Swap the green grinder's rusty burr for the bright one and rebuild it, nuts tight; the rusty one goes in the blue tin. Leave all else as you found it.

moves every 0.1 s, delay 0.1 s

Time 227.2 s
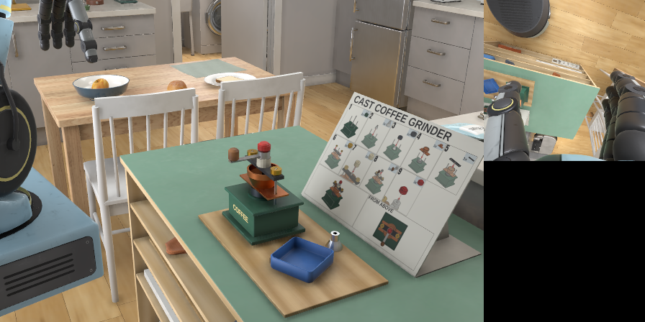C523 R408561556500600500437500577153t500408676i530590678m500590678r470590678e423443453

hold
Ri500503499r500503499
Ri500513494r500513494
Ri500520490r500520490
Ri500528482r500528482
Ri500522485r500522485
Ri500515489r500515489
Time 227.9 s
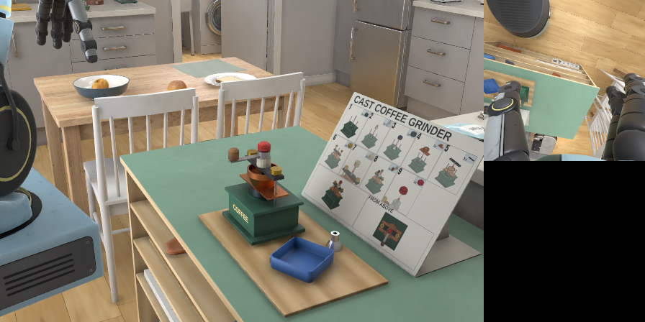C523 R408561556500600500437500577153t500407676i530617663m500590678r470617663e423443453

Ri500508494r500508494
hold
hold
R503501499500502500500t500504500m500497500
R507502498500506500500t500507500m500493500
R513504497500511500500t500510500m500490500
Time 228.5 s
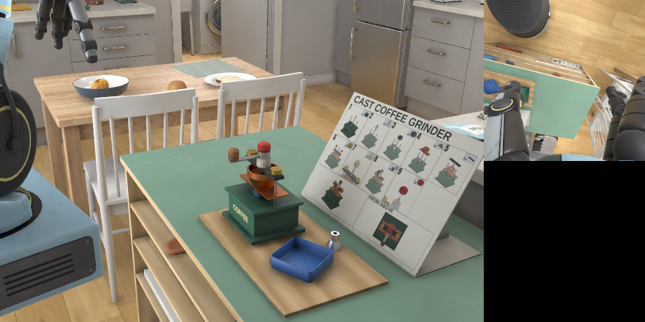C523 R409561556500600500439500580153t500411676i530624658m500587679r470624658e423443453

R519505496500515500500t500511500m500489500
R523507496500518500500t500510499m500490499
R524507496500519500500t500508499m500489499
R524507496500519500500t500506499m500489499
R524507495500519500500t500506500m500489500
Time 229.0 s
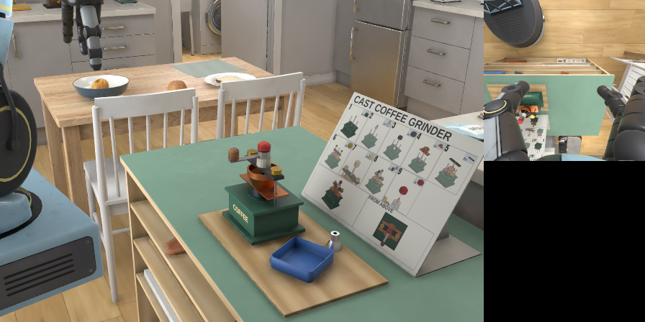C523 R419564554500600500466500594122t500424676i530624658m500569678r470624658e425443452

R524507494500520500500t500507500m500489500
R524507495500520500500t500508500m500489500
R524507496500519499500t500509500m500489500
R524507496500519499500t500509500m500488500
R524507495500519500500t500509500m500488500
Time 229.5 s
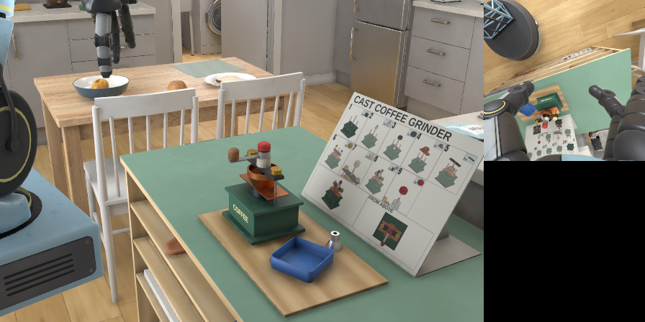C523 R431568552500600500500500600096t500435676i530624658m500553678r470624658e426443451

R524507494500520500500t500509500m500488500
R524508495500520500500t500509500m500488500
R524508496500519500500t500509500m500488500
R524507496500519500500t500509500m500489500
R525507495500519499500t500509500m500495500
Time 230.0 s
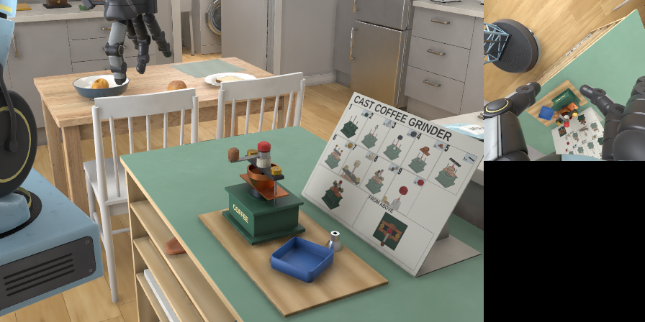C523 R444572549499600500534500594066t500446676i530624658m500536678r470624658e428443452

R524507495500519499500t500510500m500496500
R523507495500520500500t500512500
R524507495500520500500t500512500
R524507495500519500500t500512500
R524507495500519499500t500509498i500499500m500484496r500499500
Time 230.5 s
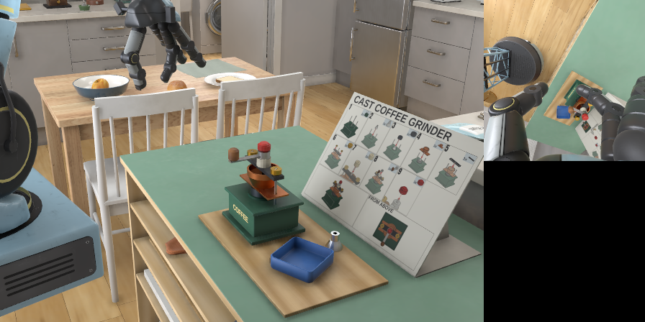C523 R456576547499600500564501576048t500461676i530624658m500532678r470624658e430444454

R524507495500519499500t500501500i500501499m500499501r500501499
R524507495500520500500t500502500m500502501
R524508495500520500500i500505496r500505496
R524508496500520500500
R524507496500519499500i500502498r500502498
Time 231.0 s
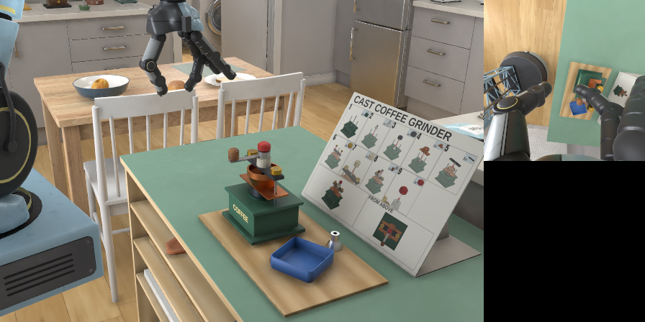C523 R468580545499600500587501550042t500465676i530624658m500531678r470624658e433446456

R524506495501519499500
R524507495501519499500
R524508495500519500500
R524508496500519500500
R524507496500520500500
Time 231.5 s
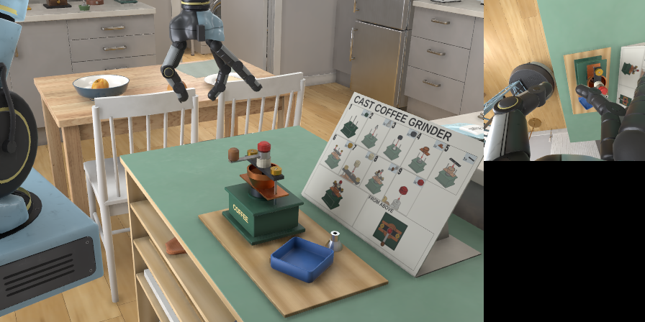C523 R480583542500600500598500518042t500466676i530624657m500531678r470624657e436448460

R523506495500520499500
R524507495500520499500
R524508495500519500500
R525508495500519500500
R524507495500519500500
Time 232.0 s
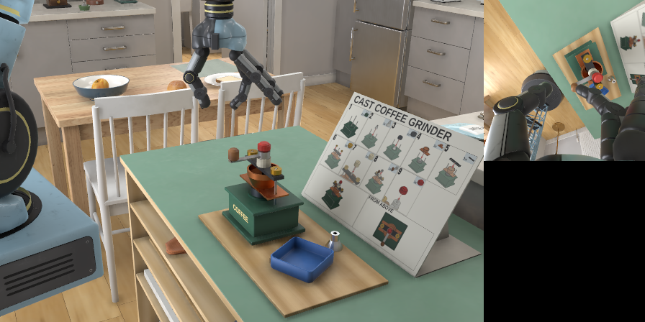C523 R492587540499600500598501483042t500466676i530624657m500531678r470624657e439450464

R524507496500520499500
R523507495500520499500
R524508495500519499500
R524508495500519500500
R524507496501519500500
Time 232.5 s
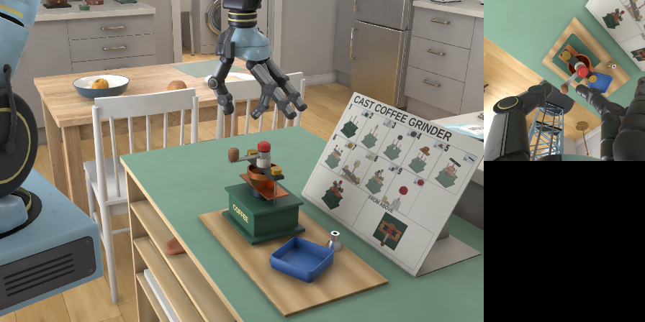C523 R504591538500600500587500450042t500466676i530624657m500531678r470624657e443454468

R524507495500520499500
R523509495500519499500
R520513496500517500500
R515517497500512500500
R509519498500507499500
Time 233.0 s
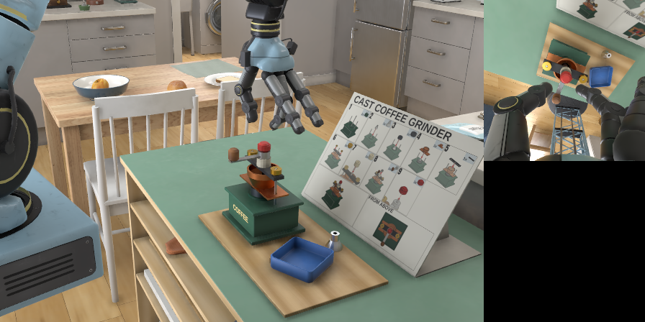C523 R515597536499600500568500426042t500466676i530624657m500531678r470624657e447458474

R503515499
hold
R500501499
hold
hold
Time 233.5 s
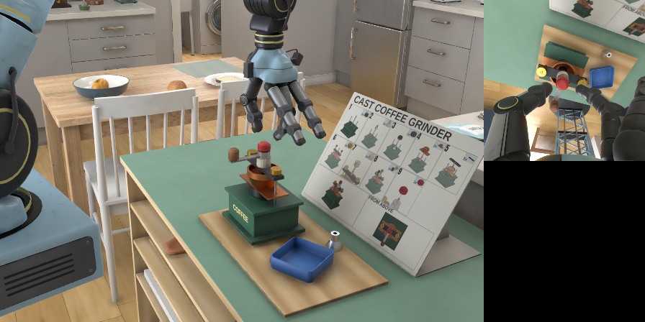C523 R516601535500600500566499425042t500466676i530624657m500531678r470624657e448460476

R496502499
R493503497
hold
hold
R500500500500500501500
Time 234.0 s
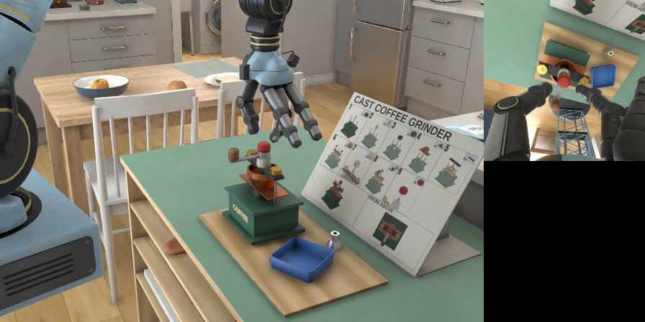C523 R514601535501600500566499425042t500466676i530624657m500531678r470624657e447459475

hold
hold
R500506500
R500511500
R500515501
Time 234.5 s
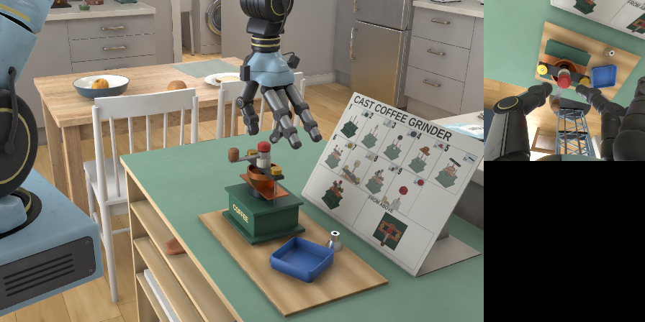C523 R514604535500600500566500425042t500466676i530624657m500531678r470624657e448460476

R500514501t500502500m500498500
R499512500t500505500m500495500
R500510500
R500506500t500505500m500495500
Rt500505500m500495500
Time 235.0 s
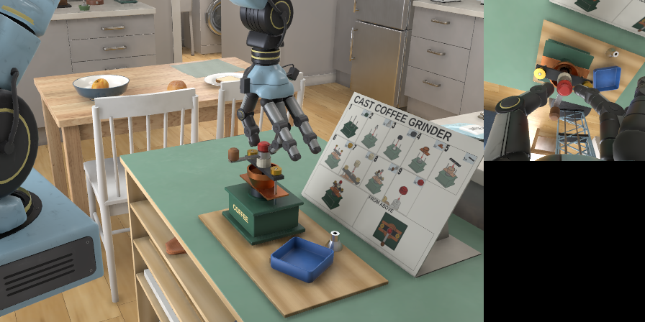C523 R514609535500600500566500425033t500470676i530624657m500527678r470624657e450463479

Rt500505500m500495500
Rt500505500m500495500
Rt500505500m500499500
Rt500504499m500493498
Rt500512495i500495504m500478491r500495504
Rt500520491i500493506m500465484r500493506
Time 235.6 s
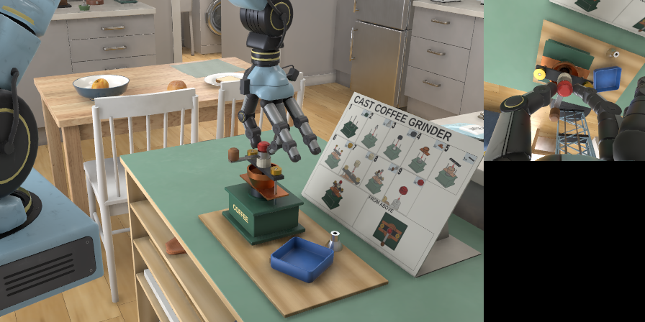C523 R514609535500600500566500425025t500476676i530624658m500523678r470624658e450463479

Rt500523490i500493506m500462481r500493506
R499499500501489500500t500523490i500492506r500492506
R499499500501469500500i500492506m500463482r500492506
R500499500500453500500i500492506r500492506
R500499500500447500500i500492505r500492505
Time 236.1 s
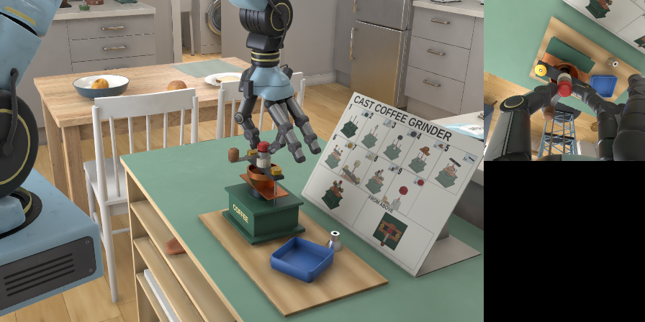C523 R514609535500600500588500453022t500477675i530612667m500522678r470612667e453462476

R500499500500446500500i500492505r500492505
R500499500500446501500i500493504r500493504
R500499500500446501500i500492504r500492504
R499499500500447501500
R499499500500447501500i500494503r500494503
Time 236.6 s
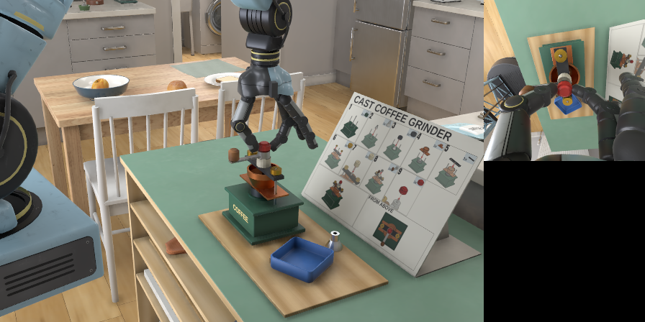C523 R514609535500600500589500545022t500477675i530600674m500522678r470600674e462461469

R499500500500447501500i500494503r500494503
R499500500500447501500
R499499500500447501500
R499499500500447501500
R499499500500447501500
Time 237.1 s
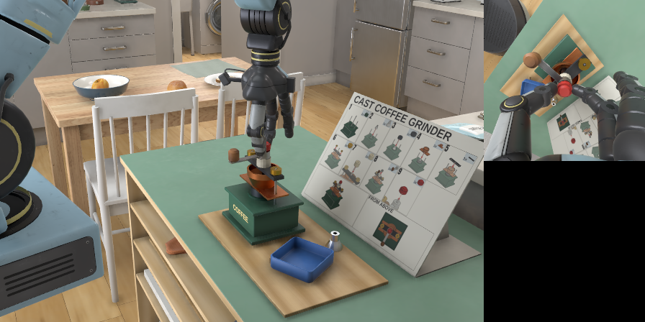C523 R514609535500600500517500599022t500477675i530595676m500522678r470595676e472462462

R499499500500447500500
R499500501500447500500
R499500500500447500500
R499499500500447501500
R499499500500447501500
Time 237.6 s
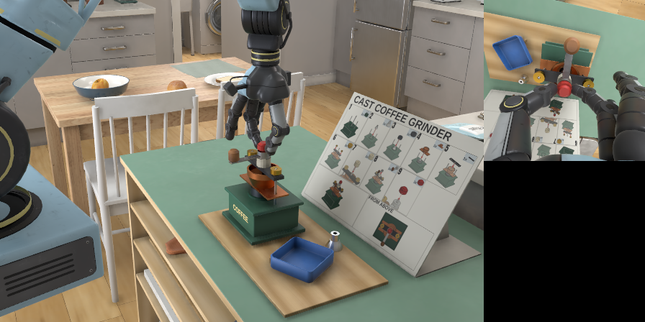C523 R514609535500600500430500572022t500476675i530595676m500521678r470595676e481464455

R499500500500447500500
R499500500500447500500
R499499500500448500500
R499500500500449500500
R499500500500450500500
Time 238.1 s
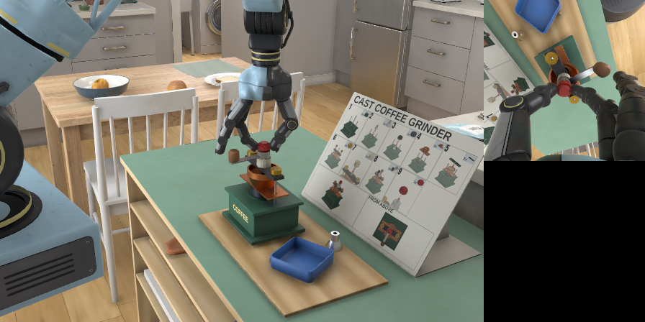C523 R514609535500600500401500487022t500476675i530595676m500521678r470595676e492468448

R499499500500454500500t500517494m500474489
R499499500500471500500t500505499m500492498
R499500500500489500500t500499500m500500501
Rm500501500
Rt500500499
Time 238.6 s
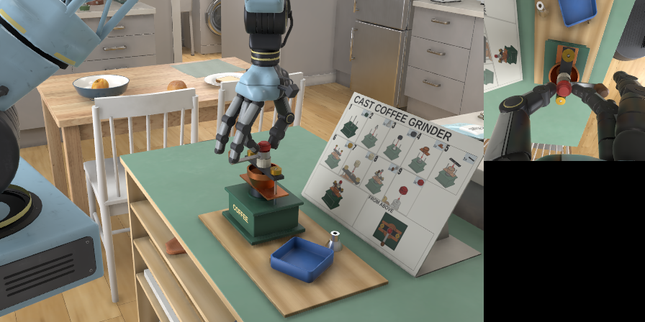C523 R514609535500600500416500446027t500473676i530595676m500523679r470595676e497471444

R500500500t500500499m500501499
Rt500497499m500503499
Rt500496499m500504499
Rt500496500
Rt500498500i500510495m500503500r500510495
R500500500500513500500t500500501i500517491r500517491
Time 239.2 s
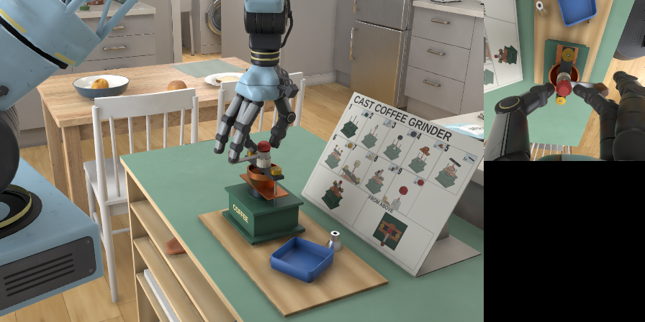C523 R514609535500600500415500447035t500470675i530596676m500527677r470596676e497471444

R500500500500532500500t500500501i500519489m500501501r500519489
R500500500500546500500i500516489r500516489
R500499499500551500500i500512491r500512491
R500500499500551500500i500511491r500510491
R500499500500551500500r500507494
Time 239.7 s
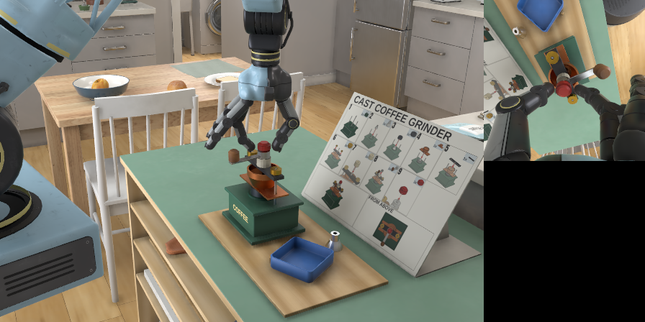C523 R514609535500600500402500517036t500469676i530620661m500528678r470620661e488467450

R500500500500551500500
R500499500499551500500r500503498
R500500499499551500500
R500499500500551500500
R500499500500551500500
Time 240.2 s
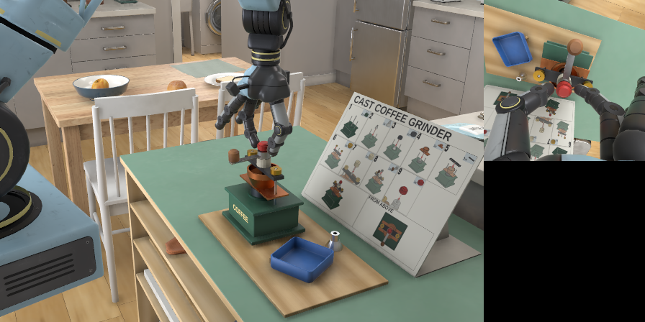C523 R514609535500600500453500588036t500469676i530624657m500528678r470625657e478463457

R500499499500551500500
R500500500500551500500
R500500500499552499500
R500499500499553499500
R500500500500553500500
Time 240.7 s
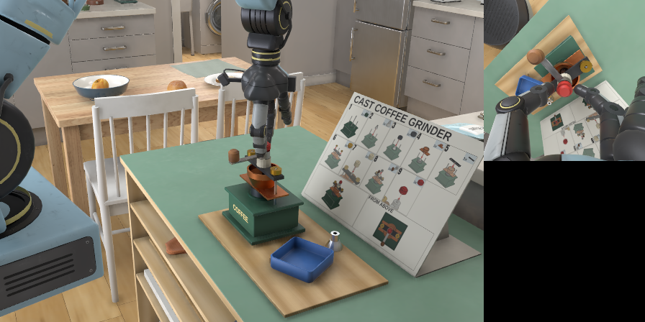C523 R514609535500600500542500591036t500469676i530624657m500528678r470625657e468461464

R500500500500553500500
R500500499500553500500
R499500500500553499500
R500500500500553499500
R500500500500553500500
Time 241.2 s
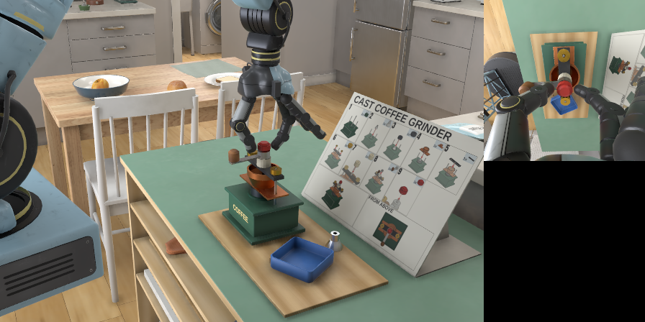C523 R514609535500600500598500519036t500469676i530624657m500528678r470625657e459461471

R500500500500553500500
R500500499500553500500
R500499500500553499500
R500499500500553499500
R500500500500552500500
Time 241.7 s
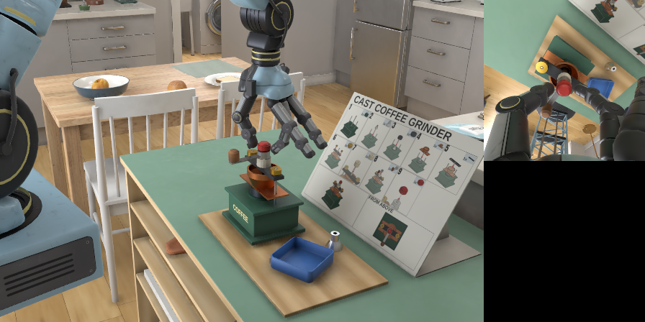C523 R514609535500600501573500431036t500469676i530624657m500528678r470625657e450462478

R500500500500552500500
R501500500499551500500
R500500500499551500500
R500500500500551499500t500503500m500497500
R500500499500551499500t500505500m500495500
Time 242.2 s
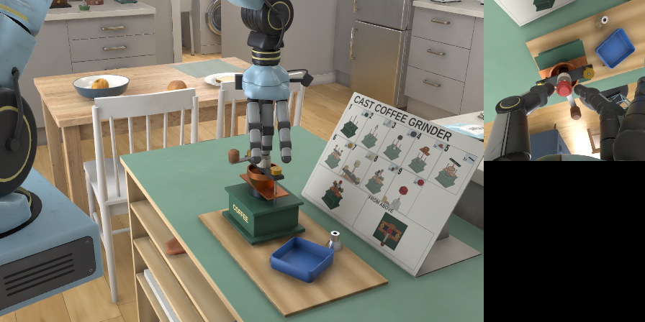C523 R514609535500600500490500401035t500470676i530624657m500528678r470625657e440465486

R500500499500547499500m500495500
R501500500500530500500t500505500m500495500
R501500500500512500500t500502499m500496498r500499501
Rt500505498i500495504m500490496r500496503
Rt500509497i500493506m500484494r500492506
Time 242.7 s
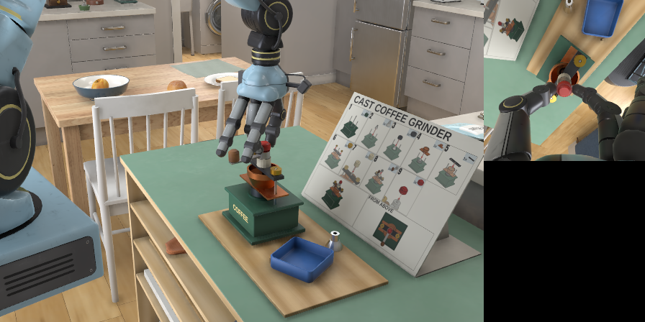C523 R514609535500600500447500415026t500474676i530623658m500523678r470624658e435468490

Rt500510496i500493506m500484494r500492507
Rt500511496i500492506m500483494r500492506
Ri500492506r500492506
Rt500510497i500492506r500491506
R500499499i500492505r500497502
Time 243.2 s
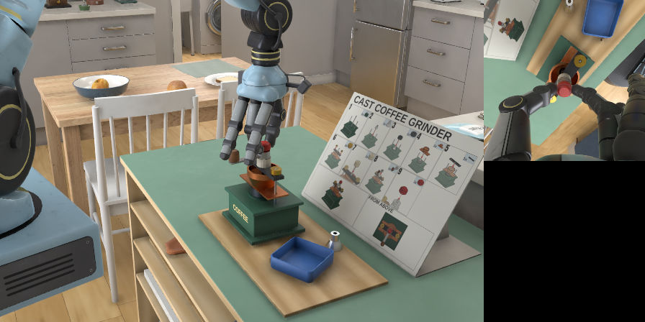C523 R514609535500600500448500415024t500475675i530612667m500522677r470607671e436468490

R500498499i500492505
Ri500493504
Ri500492504
hold
Ri500494503r500503498
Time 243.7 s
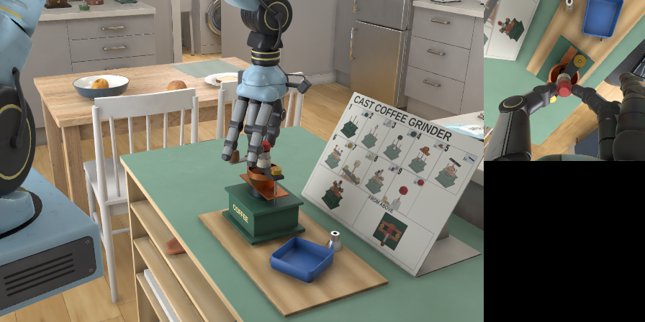C523 R514609535500600500448500415024t500475675i530600674m500522677r470605672e436468490

Ri500495502
R500499500500489500500
R500499500500470500500
R500498499500455500500
R500498499500449500500
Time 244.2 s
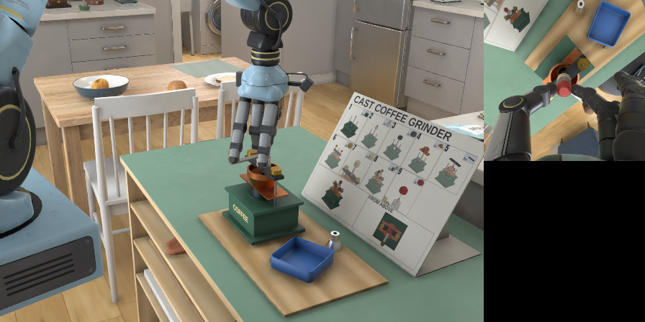C523 R514609535500600500480500402024t500475675i530595676m500522677r470604673e439466487

R500499500500448500500
R500499500500449501500
R500499500500449501500
R500499499500449500500
R500499499500449500500
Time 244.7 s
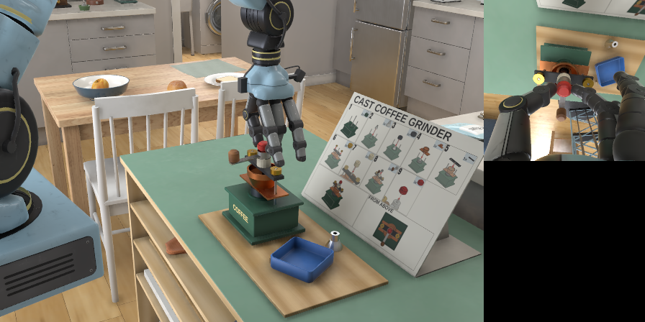C523 R514609535500600500565500424024t500475675i530595676m500521677r470604673e449463479

R499499499500449500500
R500499499500449501500
R500499499500449501500
R500499499500449501500
R500499499500449500500
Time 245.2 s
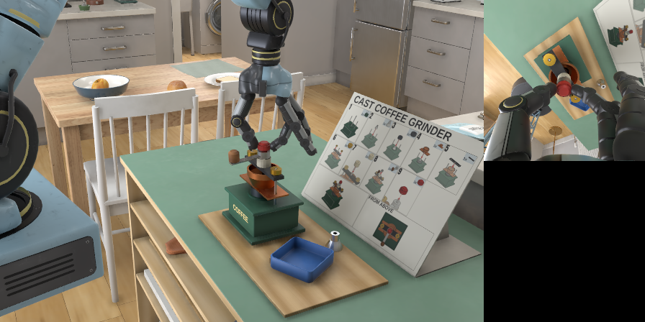C523 R514609535500600500600500505024t500475675i530595676m500522677r470604673e458461472

R500499499500449500500
R500499499500449500500
R500499499500449501500
R500499498500449501500
R500499499500449501500
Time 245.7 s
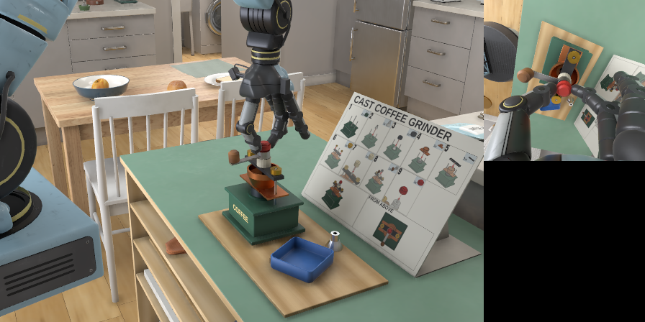C523 R514609535500600500558500582024t500475675i530595676m500522677r470604673e466461465

R500499499500449500500
R500499499500449500500
R500499499500449500500
R500499499500449500500
R500499499500449500500
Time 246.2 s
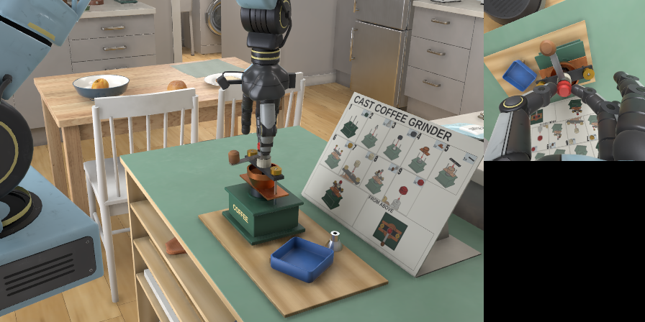C523 R514608535500600500472500596024t500475675i530595676m500522677r470605673e475462459

R501499499500449500500
R501499499500449501500
R501499499500449501500
R500499500500450500500
R500499500500450500500
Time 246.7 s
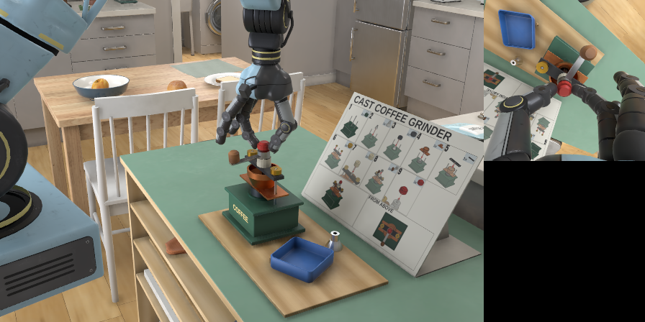C523 R514608535500600500407500537024t500475675i530595676m500522678r470605672e485465452

R500499500500449500500
R500499500500449500500
R500499500500449500500
R500499500500456500500t500506498m500490497r500502499
R500499500501475500500t500501500m500498500r500501500
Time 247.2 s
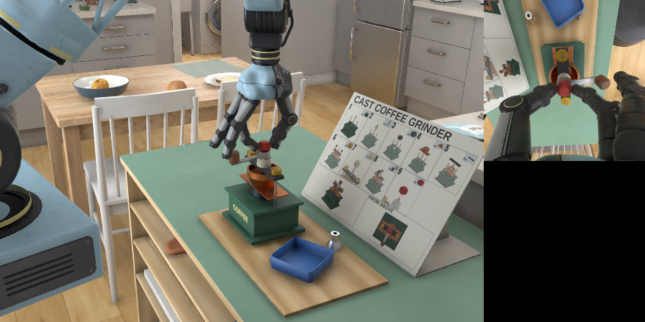C523 R514608535500600500412500453024t500475675i530595676m500522678r470605672e495470445

R500499500501492500500t500499500m500501500
R499499500500499500500
R500500500t500499499m500500499
Rt500499500m500501500
Rt500496500i500502499m500504500r500502499
Rm500504500
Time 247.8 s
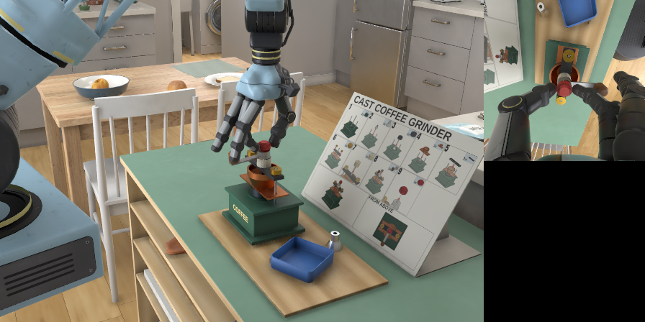C523 R514608535500600500416500446029t500473675i530595676m500525678r470604673e496470445

Rt500497500i500505498r500504497
Ri500515492r500510493
R499501500i500517490r500514490
Ri500516490r500514489
Ri500515489r500507494
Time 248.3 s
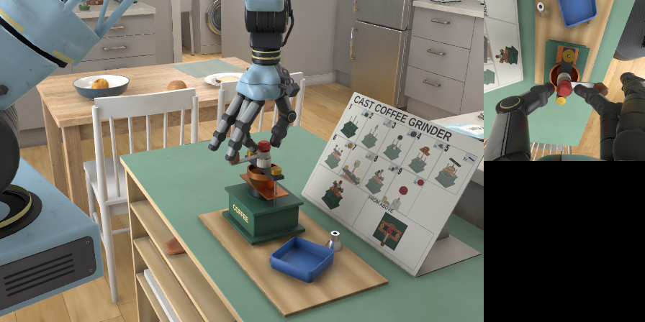C523 R514609535500600500416500446035t500470676i530610668m500528678r470616665e496471445

Ri500511491r500505496
Rt500499500i500508494r500505496
R500499500500501500500
R500499500500516500500i500502498r500505496
R500500500500536500500r500503497
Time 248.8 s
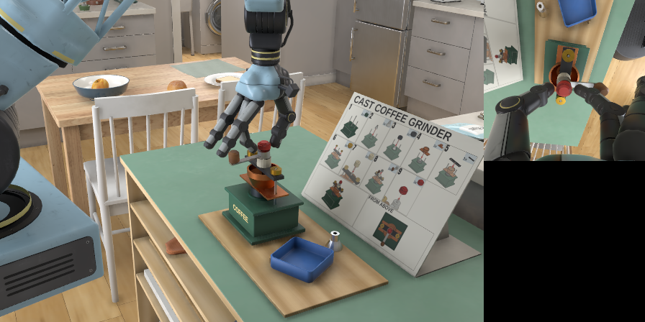C523 R514608535500600500415500448036t500469676i530624657m500528678r470622660e495470445

R500500500500549500500
R500500500500551500500r500503497
R500499499500551500500
R500500499500551500500
R500500500500551500500
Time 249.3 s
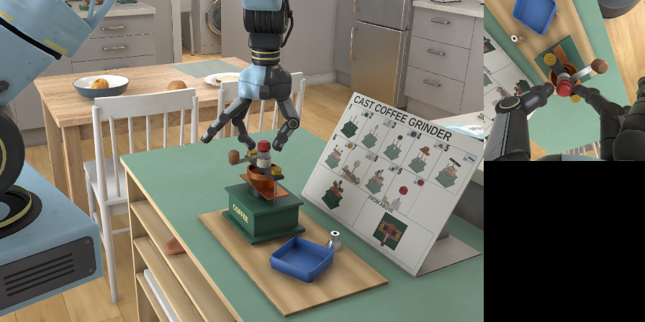C523 R514609535500600500404500529036t500469676i530624657m500528678r470622659e485465452

R500500500500551500500
R500499500500551500500e484495512
R500499499499551500500
R500500499499551500500
R500500500500551500500
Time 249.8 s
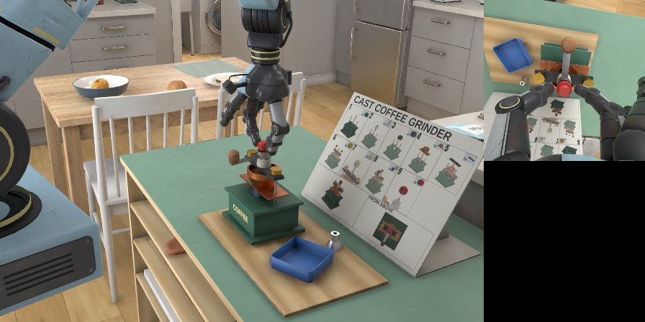C523 R514608535500600500464500593036t500469676i530624657m500528678r470622659e476462459

R500500500500551500500
R500499499500550500500
R500500500500550500500
R500500500500551499500
R500500500500551499500
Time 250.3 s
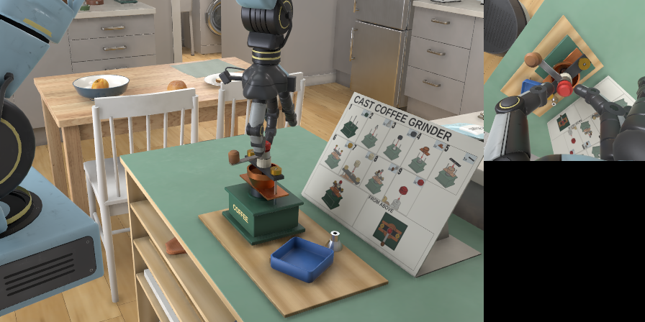C523 R514609535500600500551500586036t500469676i530624657m500528678r470622659e467461465

R500500500500551500500
R500500500500551500500
R500500500500551500500
R499500500500550500500
R500500499500550500500
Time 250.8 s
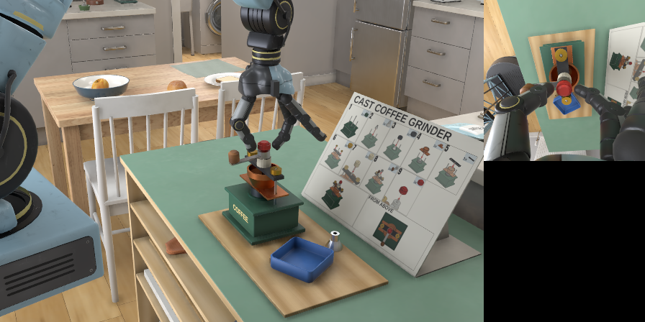C523 R514609535500600501599500512036t500469676i530624657m500528678r470622659e458461472

R500500499499551500500
R500499500499551499500
R500499501500551499500
R500500500500551499500
R500500499500551500500
